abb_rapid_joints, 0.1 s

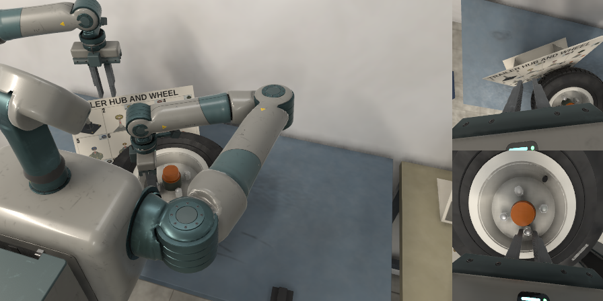R joints 88 14 -96 130 -96 87 1, 378 7 157, 0 0 -100, -91 -42 0, 25. L joints 105 44 -91 110 -77 95 -94, 560 220 323, 0 0 -100, 34 -94 0, 27. Torso joints 748. Base. Camera -279 -412 1086, 67 20 -72, 29 -96 1
T_ROB_R: MoveAbsJ [87.5,13.7,-96.0,129.7,-96.2,86.6,1.4], vmax, fine, tool0;
T_ROB_R: g_MoveTo 25.2;
T_ROB_L: MoveAbsJ [104.8,43.8,-91.0,109.7,-77.2,95.1,-93.6], vmax, fine, tool0;
T_ROB_L: g_MoveTo 26.6;
Set_torso [747.8];
Set_base [0.0,0.0,0.0];

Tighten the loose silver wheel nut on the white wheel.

T_ROB_R: MoveAbsJ [89.0,13.8,-97.6,130.6,-96.0,85.0,-34.8], vmax, fine, tool0;
T_ROB_L: MoveAbsJ [104.7,43.8,-91.1,109.7,-77.3,95.0,-93.6], vmax, fine, tool0;
Set_base [-0.1,0.0,0.0];
